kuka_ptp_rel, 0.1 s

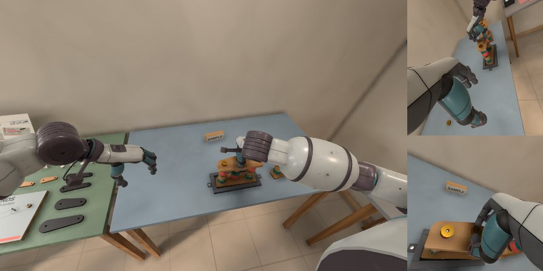R joints 34 61 -43 133 22 -90 81, 523 -298 940, 0 0 -100, 90 -44 0, 11, tips 24 36 133, 26 78 135, 9 56 78. L joints 85 63 -86 128 81 -49 -6, 500 119 1028, -1 0 -100, -34 94 0, 79, tips 22 -8 153, 34 -107 155, 9 -108 155. Torso joints 546. Camera 138 -22 1529, 69 -19 -70, -27 -96 0

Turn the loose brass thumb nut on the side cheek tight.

R: PTP_REL {A1 0.20, A2 2.93, A3 -0.24, A4 -0.89, A5 4.15, A6 8.69, A7 -9.09}
R: GRIP(11.7)
L: PTP_REL {A1 -0.03, A2 -0.01, A3 -0.01, A4 -0.16, A5 0.16, A6 0.04, A7 -0.20}
